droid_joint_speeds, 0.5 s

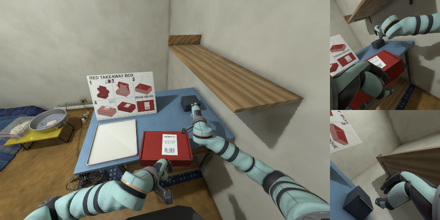R joints 24 42 -30 114 -13 -74 91, 570 -273 956, 73 -25 -64, 64 -10 76, 21, tips 13 23 105, 18 56 105, 4 56 106. L joints 38 20 -63 135 46 -106 111, 280 -73 902, -14 -40 -90, -94 34 -1, 13, tips 13 -26 104, 18 -52 105, 4 -52 105. Torso joints 255. Base. Head -11 36. Camera 137 -17 1387, 72 -15 -68, -19 -98 2

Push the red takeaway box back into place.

[0.00, 0.00, 0.00, 0.01, 0.00, 0.00, 0.00, 0.74, 0.000, 0.000, 0.000, 0.000, 0.000, 0.000, 0.000, 0.000, 0.000, -0.11, 0.13, -0.24, -0.23, -0.45, 0.54, -0.15, 0.82, -0.002, 0.002, 0.000, 0.000, 0.000, 0.000, 0.001, -0.002, 0.000, -0.001, 0.000, 0.000, 0.000, 0.00, 0.00]
